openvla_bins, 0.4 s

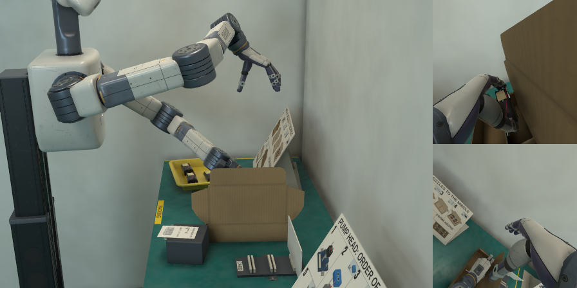R 133 -181 1751, 2 95 31, 99 -6 12, 96, tips 15 -12 123, 21 106 124, 4 106 125, -13 107 122, -28 104 102. L 161 200 1754, 33 94 -13, -94 34 10, 86, tips 15 4 125, 23 -96 126, 6 -97 125, -10 -43 56, -22 -42 51. Base. Camera 846, -2 -95 -31

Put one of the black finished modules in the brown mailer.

128 128 128 128 128 128 255 128 128 128 128 128 128 128 128 128 128 128 128 128 128 128 130 130 125 128 130 127 189 128 128 128 128 128 128 128 128 128 128 128 128 128 128 128 128 128 128
